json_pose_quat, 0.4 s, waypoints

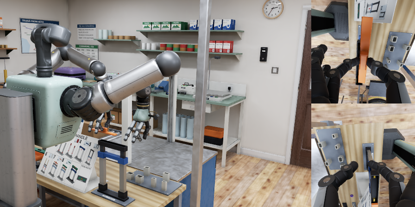R 405 -258 356, -1 0 -100, -100 -2 1, 19, tips 0 -19 145, 23 103 129, 0 18 146, -23 103 129. L 376 -29 369, -3 0 -100, 100 1 -3, 9, tips 0 14 144, 23 -77 145, 0 -12 146, -23 -77 145. Base. Camera -734 -1112 814, 81 55 -20, 57 -82 2
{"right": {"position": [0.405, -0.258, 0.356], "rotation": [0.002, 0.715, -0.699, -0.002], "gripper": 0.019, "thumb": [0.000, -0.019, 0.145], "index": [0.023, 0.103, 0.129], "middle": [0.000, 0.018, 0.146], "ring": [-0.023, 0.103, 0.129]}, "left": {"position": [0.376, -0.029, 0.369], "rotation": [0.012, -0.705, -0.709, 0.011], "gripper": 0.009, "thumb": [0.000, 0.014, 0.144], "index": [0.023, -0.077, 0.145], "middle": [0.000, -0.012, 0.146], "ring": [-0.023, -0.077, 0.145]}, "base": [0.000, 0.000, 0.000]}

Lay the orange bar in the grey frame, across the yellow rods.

{"right": {"gripper": 0.018, "thumb": [0.000, -0.020, 0.144], "index": [0.023, 0.102, 0.129], "middle": [0.000, 0.018, 0.147], "ring": [-0.023, 0.102, 0.129]}, "left": {"position": [0.332, -0.067, 0.355], "rotation": [0.013, -0.705, -0.709, 0.014], "gripper": 0.000, "thumb": [0.000, 0.005, 0.141], "middle": [0.000, 0.003, 0.139]}}
